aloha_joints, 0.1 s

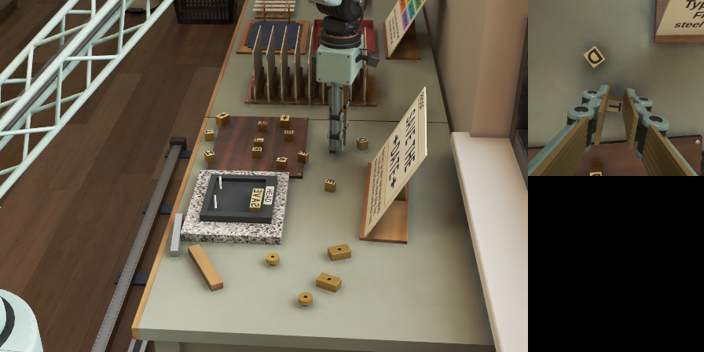R joints 34 54 71 0 55 64, 830 -541 30, 0 0 -100, -99 15 0, 20. Torso joints 54. Base. Camera -830 -664 923, 84 15 -51, 17 -99 -2
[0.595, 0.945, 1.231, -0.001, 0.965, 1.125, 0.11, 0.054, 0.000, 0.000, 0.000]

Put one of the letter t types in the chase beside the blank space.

[0.595, 0.939, 1.231, -0.001, 0.971, 1.120, 0.07, 0.054, 0.000, 0.000, 0.000]
